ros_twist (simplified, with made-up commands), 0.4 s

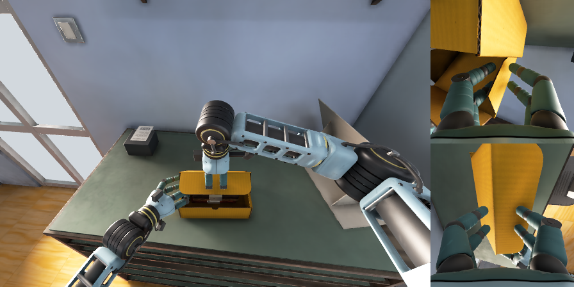R 451 0 1013, 20 0 -98, -98 -2 -20, 44, tips 19 -30 131, 19 30 131, -19 30 131, -19 -30 131. L 475 114 927, 85 -45 -26, 44 89 -10, 20, tips 18 18 131, 19 -18 131, -19 -18 131, -19 17 131. Base. Head 0 42. Camera 136 1 1421, 74 0 -67, 0 -100 0

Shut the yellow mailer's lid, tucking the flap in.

right_twist: {linear: {x: 0.000, y: 0.000, z: 0.000}, angular: {x: 0.00, y: 0.00, z: 0.00}}
right_gripper: {position: 0.044}
right_thumb: {thumb_x: 0.000, thumb_y: 0.000, thumb_z: 0.000}
right_index: {index_x: 0.000, index_y: -0.001, index_z: 0.000}
right_middle: {middle_x: 0.000, middle_y: 0.000, middle_z: 0.000}
right_ring: {ring_x: 0.000, ring_y: 0.000, ring_z: 0.000}
left_twist: {linear: {x: -0.085, y: 0.001, z: 0.028}, angular: {x: -0.05, y: 0.03, z: -0.16}}
left_gripper: {position: 0.020}
left_thumb: {thumb_x: 0.000, thumb_y: 0.000, thumb_z: 0.000}
left_index: {index_x: 0.000, index_y: 0.003, index_z: -0.002}
left_middle: {middle_x: 0.000, middle_y: 0.000, middle_z: 0.000}
left_ring: {ring_x: 0.000, ring_y: 0.000, ring_z: 0.000}
cmd_vel: {linear: {x: 0.000, y: 0.000}, angular: {z: 0.000}}
head: {pan: 0.00, tilt: 0.00}
